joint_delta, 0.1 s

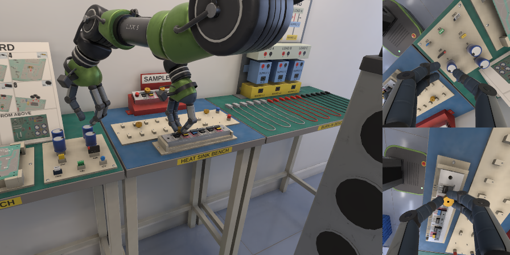R joints -43 30 35 17 -101 23, 389 114 57, 0 0 -100, 95 31 0, 8, tips 0 -13 144, 12 9 145, -12 16 147. L joints 17 -10 97 -22 -53 -144, 432 366 112, 0 -1 -100, 70 71 0, 24, tips 0 21 146, 12 -20 147, -12 -20 146. Torso joints 829. Base. Camera -219 439 392, 77 -46 -43, -48 -87 7

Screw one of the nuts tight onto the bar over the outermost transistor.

R500500499489497486492t500521489i500488494m500475488 L499500500499499501499t500500500i500500500m500500500 B500500500
